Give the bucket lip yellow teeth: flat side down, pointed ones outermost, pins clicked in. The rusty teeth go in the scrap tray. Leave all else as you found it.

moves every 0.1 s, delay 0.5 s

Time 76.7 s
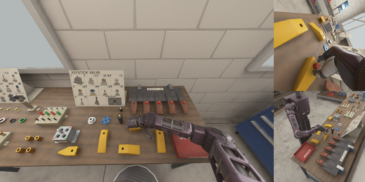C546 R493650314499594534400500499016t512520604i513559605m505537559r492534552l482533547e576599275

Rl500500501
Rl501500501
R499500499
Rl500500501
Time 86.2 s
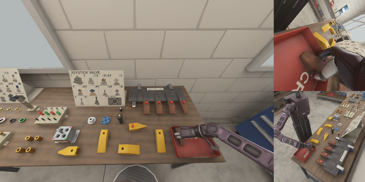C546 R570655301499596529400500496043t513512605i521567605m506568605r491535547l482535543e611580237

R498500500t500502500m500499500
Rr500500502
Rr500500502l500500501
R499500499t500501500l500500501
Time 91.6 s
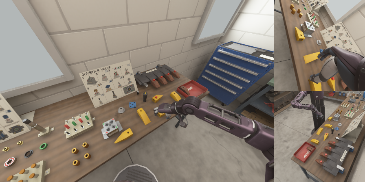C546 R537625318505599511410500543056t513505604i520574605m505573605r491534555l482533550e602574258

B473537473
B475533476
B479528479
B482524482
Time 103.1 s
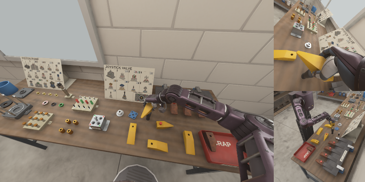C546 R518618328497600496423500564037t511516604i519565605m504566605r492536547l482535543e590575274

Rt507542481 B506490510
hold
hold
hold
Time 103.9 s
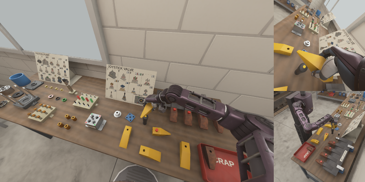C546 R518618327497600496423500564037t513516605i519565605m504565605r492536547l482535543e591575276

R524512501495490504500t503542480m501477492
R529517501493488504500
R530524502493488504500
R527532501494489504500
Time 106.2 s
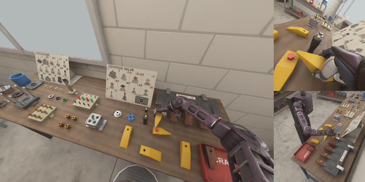C546 R538648328491598481409500541037t512516604i520565605m505566606r492536547l482535543e590589271

R500497503
R502499500501499499500t506542480
R504502498502498499500
R505503497506494498500e504499497
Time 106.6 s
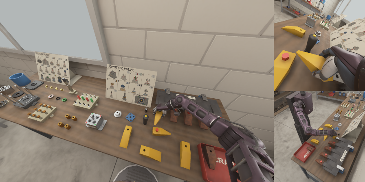C546 R538647332490598481411500545037t512516604i520565605m505566606r492536547l482535543e588589272

R504502497509491496500e504499498
R503500498510490496500e504498498
R502500500509491497500
R502499502508493498500
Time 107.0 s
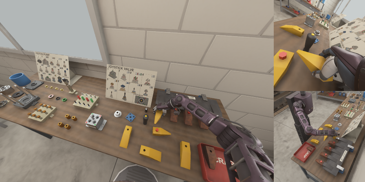C546 R539648333491598481410500545037t512516604i520565605m505566606r492536547l482535543e587589273

R501498503506494499500
hold
R499497500501499500500
hold
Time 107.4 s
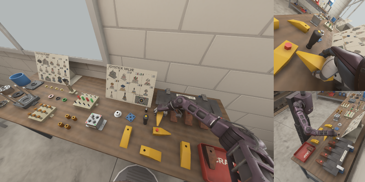C546 R541650333497600493405500532037t511516604i520565605m506566606r492536547l482535543e589589272

Rt507542480i497476494m499476491
R499496500
R500496506
R503496512
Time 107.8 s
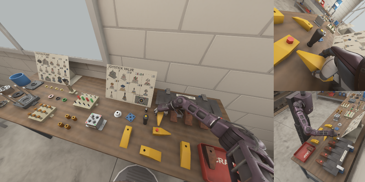C546 R542651334499600499403499526037t512516604i520565605m506566606r492536547l482535543e589589271

R504497516
R504497516
R504496513
R502498510t503533488i497481496m500482494
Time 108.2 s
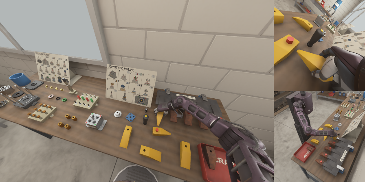C546 R542651335498600500403499525037t514516604i520566606m505566606r492536547l482535543e588590272

Rt501512498i499493500m500493499
Rt500499500i500501500m500501500
Rt500497500i500503500m499503500
Rt500496499i500505499m500505499
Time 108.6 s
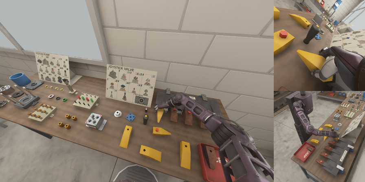C546 R544651341498600499403498525037t515516604i520566606m505566606r492536547l482535543e584590276

Rt499485499i499514499m500513499r500500503l500500502
Rt499489499i500509499m500508499r500499503l500499503
Rt499494500i500501500m500502500r500498506l501498505
Rt499501500i500496500r500499503l500499503
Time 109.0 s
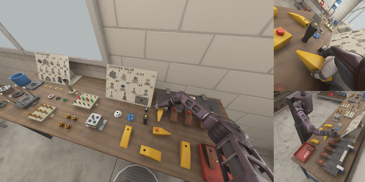C546 R544651343498600500403498525041t515514605i520567606m506567606r492536547l482535543e582589278

R499500498m500498500r500500503l500500503
R499501498r500500502l500500502
hold
Rr500500502
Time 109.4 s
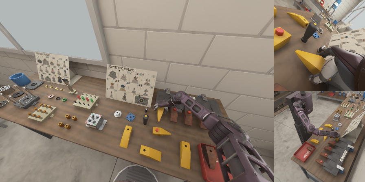C546 R544650343498600500403498526064t514502604i520578605m505578605r492535550l482534545e582589278

Rr500500501l501500501
hold
R499494500
R499486500
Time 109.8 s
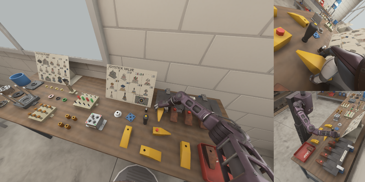C546 R545651343498600500403499526059t513503604i520575605m505575605r492534554l482533549e582589278

R500477501
R500470503
R500471504e507484504
R500477504
R500485503
R499493501
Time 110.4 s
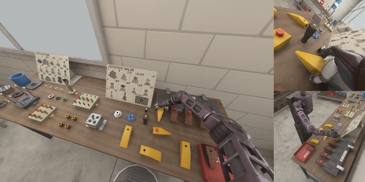C546 R545647343499600500403499526059t513504604i520575605m505575605r492534555l483533550e584587278

hold
hold
hold
Rt500499501i499502501m499495499
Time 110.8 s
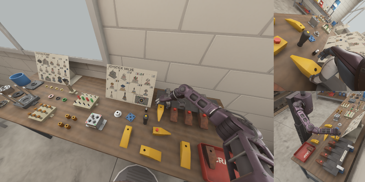C546 R545637345499600500403499526059t513504604i520575605m505575605r492534555l483533550e586582279

Rt500494501i497507501m499481492
Rt500490500i495511499m499466474
Rt500489499i494510498m500470463
Rt500492498i496507498m501484468
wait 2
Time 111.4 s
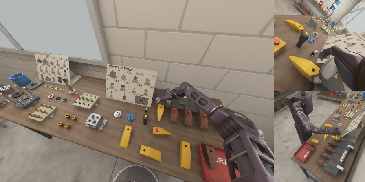C546 R545635345498600500403499526059t513503605i519577606m505571604r492534555l483533550e586581279

hold
R507499498503500499500t500509502i500495502
R516499495507500497500t500517502i500488502
R526499493512500496500
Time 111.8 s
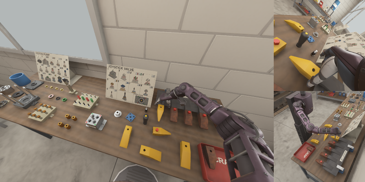C546 R545635345498600500403499526060t513491603i513589604m505537565r492534555l483533550e586581279

R533500491514501496500t500511500i500489500
R535500490515501496500t500509499i500490499
R533500491514500496500t500512500i500490500
R526500493511500496500t500511500i500489500
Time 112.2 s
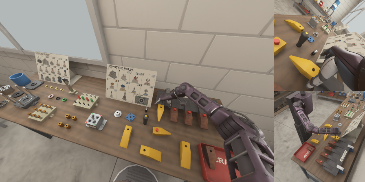C546 R546635345499600501403499525059t513492604i513588604m505537563r492534555l483533550e587581278

R518500495508500497500t500502500i500496500
R509499498t501516496i501482496m500500498r500500499l500500499e506496492
Rt500503499i500495499m500500499r500499500l499500500
Rt501518495i502482495m500500498r500500499l500500499
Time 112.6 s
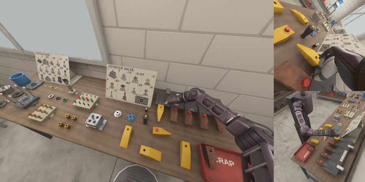C546 R560635342505598521404499526033t513509605i513572605m505537563r492534555l483533550e597582267

R498500499500500500500t499495502i499505502m500500501r500500501l500500501
R498501499t499493502
R499509500
R499516500t500504500i500496500
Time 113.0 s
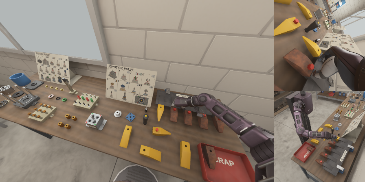C546 R569635341509594533403500526010t513524603i514555604m505537562r492534555l482533549e602581260

R498517500i500495500
R498514500i500494500
R499508499t500502500i500495500
Rt500499500i500494500
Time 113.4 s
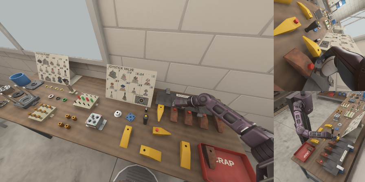C546 R569636341509594533403500526013t513522604i513558605m505537562r492534555l482533550e602582260

Rt501508498i502491497
Rt503527488i505474487m500500498r500500498l500500498
Rt506541475i509462473m500500497
Rt507543470i510460468r500500497l501500498
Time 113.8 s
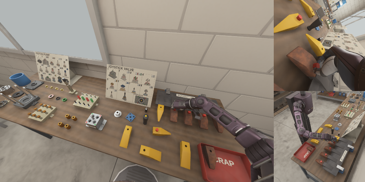C546 R569642341509594533403500526007t513526604i513553606m505537562r492534556l482533550e600585260

Rt507543470i510460468m500500497l501501498
Rt507542471r500500498
Rt507540473m500500497r500500498l500500498
Rr500500498l500500498
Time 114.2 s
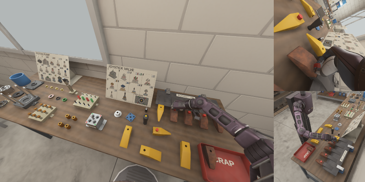C546 R569643341508594533403500526004t513527604i513550605m505537561r492534555l482533549e600585260

hold
R498495500i511457468m500500498r500500498l500500498
R498489500
R498484500m500500498r499501498l500501498
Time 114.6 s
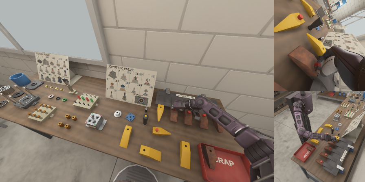C546 R569643341508594533403500526002t512530603i513552605m506537557r492534551l482534546e600585260

R497481499
R497485498
R497487498i511456467m500501499r500501499
hold
Rt507537475i512455466r500501499
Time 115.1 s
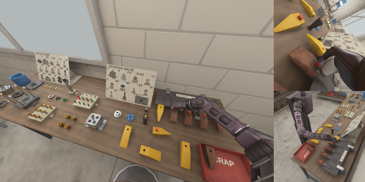C546 R569642341509594532403500526002t513531603i513553605m506537555r492534549l482534544e600584259

R499499500t506534479i510456471m500500499
R498488500t505527485i509461478r500501499
R496478500t503520491i506467485l500501499
R485480502t503513495i505474490
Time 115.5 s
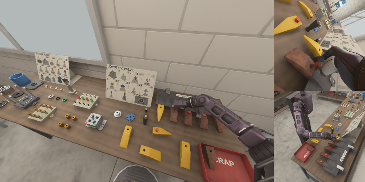C546 R569637341509594533403500526001t513532603i513554605m506537554r491535548l482535543e602582260

R473487506t502512496i504478492
R460499511t502514495i503483494e488500518
R454505513t501509497i502490497e483502523
R459504510t501505499i501494499m500500501r500500501l500499501
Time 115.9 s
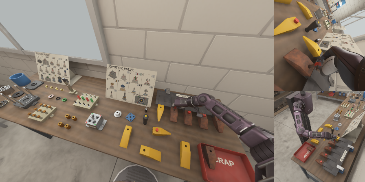C546 R569634341509594533403500526001t512532603i513555605m506538553r492536547l482535543e602581260

R470501507i501493498m500500502l500499502
R483500503t501505499i500494498r500499502
Ri500495498m500499502r500499502l501499502
Rm500499502r500499502
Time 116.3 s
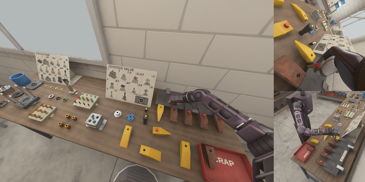C546 R558629344509594533403500526005t512527604i513550605m506538552r492536546l482536542e600580265

Rm500500502
hold
hold
hold
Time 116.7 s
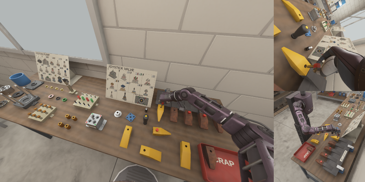C546 R545631347509594533403500526006t513526605i513551605m506538554r492536548l481535544e595581271

R499499500
hold
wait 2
R498503498501501498500
R498507497501501497500
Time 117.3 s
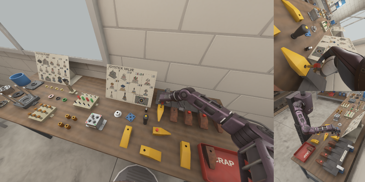C546 R545631348509594533403500526006t513526605i513551605m506537556r492535550l482534545e594581271

R499507497500500497500
R499505498
R498503500
hold
R498501499
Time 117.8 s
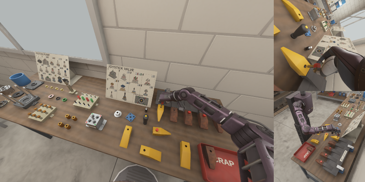C546 R545631348510594533404501527006t513526605i513551605m506537556r492535550l482534545e594581271

R498502498
R498504498
R499505499
hold
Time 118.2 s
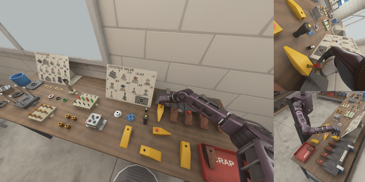C546 R545634347512594533404503527006t513526605i513551605m506537556r492535550l482534545e594582271

R499500500
hold
hold
R499502499
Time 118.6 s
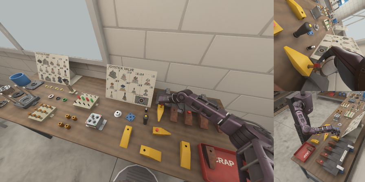C546 R545635347512594533404503527006t513526605i513551605m506537556r492535550l482534545e593583271

R499504499t500504499i501497499m500500501r500500501l500500501
Rt500501500i500499500
Rt500499500i500501500m500500499r500500499l500500499
Rt500497500i499503500m500500499r500500499l500500499
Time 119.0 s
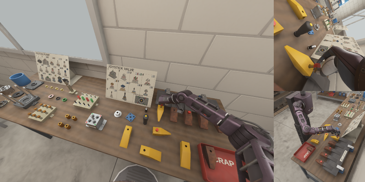C546 R545636347512594533404503527006t513526605i513551605m506537556r492535550l482534545e593583271

Rt501495500i500505500
Rt500494500i500506500m500500502r500499502l500499502
Rt500496500m499501503r500499504l500499503
hold
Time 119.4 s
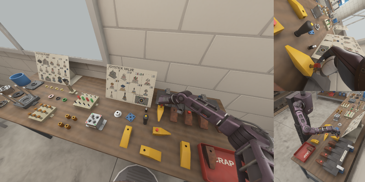C546 R545637347512594533404503527006t513526605i513552605m506537557r492535550l482534546e593584271

Rm500499503r500500503l501500503
Rm500499503l501500501
Rm500499503r500500502l500500501
R498493499l500500501
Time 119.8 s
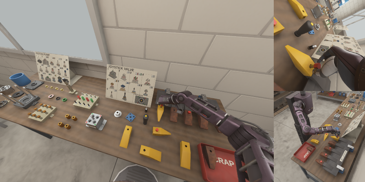C546 R545637347512594533404503527015t513520605i513558605m506537557r492534551l482533546e593584271

R499487499
R503487499500500501500
R508492498
R511496497500500502500
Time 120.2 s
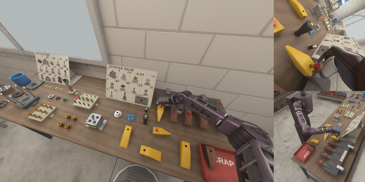C546 R545637347512594533404503527016t513519605i513559605m505537561r492534555l482533549e593584271

R511499497500500502500
R508501498
R502503499
R499507500
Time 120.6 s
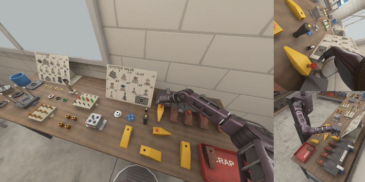C546 R547633347511594533404502527016t513519605i513559605m505536562r492534555l482533550e595582270

R498512499500500500500
R499514499
R500513500
R501513499
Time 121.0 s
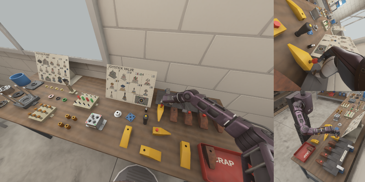C546 R550633346509594533404500527016t513519605i513559605m505536562r492534555l482533550e596582269

R501513500
R501513499
R500514498
R500516497
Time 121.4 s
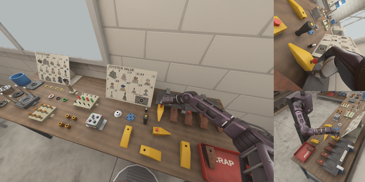C546 R550636347508594534404499527017t513519605i512559605m505536562r492534555l482533550e596584269

R501516497
R502511498i502498501
R502509499
R501509500
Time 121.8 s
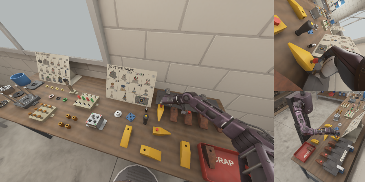C546 R550637347508593535404498527017t513519605i512560605m505537562r492534555l482533550e596585269

R500511501i502497500
R499511500
R500510499i502497500
R500500498t500501500
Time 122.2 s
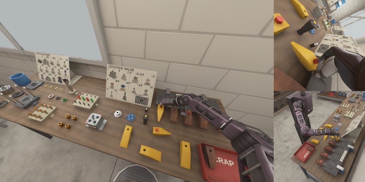C546 R551639347508594534404499527017t513519605i512561606m505536562r492534555l482533550e595586268

R500489498
R502479499e507486500
R505476498i499500500e508485499
R503485497i499502500e506491497
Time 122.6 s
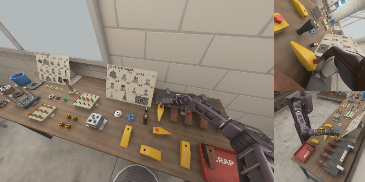C546 R551639347508594535404498527017t513519605i512559605m505536562r492534555l482533550e595586269

hold
hold
hold
hold
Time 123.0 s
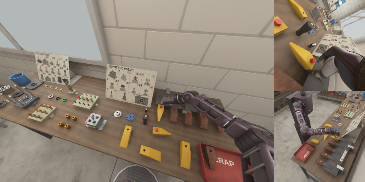C546 R551634346509594533404500527015t513520605i514557606m505536562r492534555l482533550e596583268

Rt500497501i500504501m500500504
Rt500488501i501514501m499504519
Rt500478500i502523500m498524537
Rt500475498i504522498m499544536
